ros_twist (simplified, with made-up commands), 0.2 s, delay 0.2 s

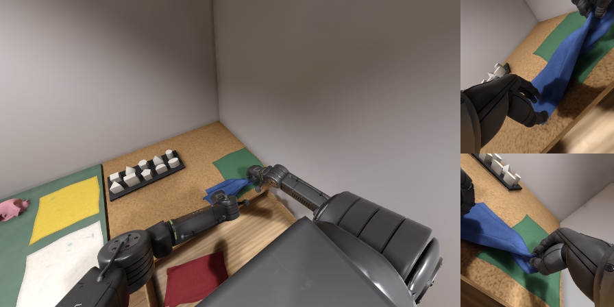R 422 -365 860, 14 0 -99, 99 0 14, 0, tips 14 34 103, 17 45 105, 4 38 105, -11 38 102, -23 40 92. L 414 -194 815, 4 0 -100, -99 14 -4, 25, tips 13 -22 104, 18 -60 105, 3 -60 105, -11 -62 102, -23 -64 91. Base. Camera 120 -47 1496, 58 -38 -73, -55 -84 0

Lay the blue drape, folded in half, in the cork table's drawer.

right_twist: {linear: {x: 0.000, y: 0.000, z: 0.000}, angular: {x: 0.00, y: 0.00, z: 0.00}}
right_gripper: {position: 0.000}
right_thumb: {thumb_x: 0.000, thumb_y: 0.000, thumb_z: 0.000}
right_index: {index_x: 0.000, index_y: 0.000, index_z: 0.000}
right_middle: {middle_x: 0.000, middle_y: 0.000, middle_z: 0.000}
right_ring: {ring_x: 0.000, ring_y: 0.000, ring_z: 0.000}
right_little: {little_x: 0.000, little_y: 0.000, little_z: 0.000}
left_twist: {linear: {x: 0.000, y: 0.000, z: -0.031}, angular: {x: 0.00, y: 0.00, z: 0.00}}
left_gripper: {position: 0.031}
left_thumb: {thumb_x: 0.000, thumb_y: 0.000, thumb_z: 0.000}
left_index: {index_x: 0.000, index_y: 0.000, index_z: 0.000}
left_middle: {middle_x: 0.000, middle_y: 0.000, middle_z: 0.000}
left_ring: {ring_x: 0.000, ring_y: 0.000, ring_z: 0.000}
left_little: {little_x: 0.000, little_y: 0.000, little_z: 0.000}
cmd_vel: {linear: {x: 0.000, y: 0.000}, angular: {z: 0.00}}
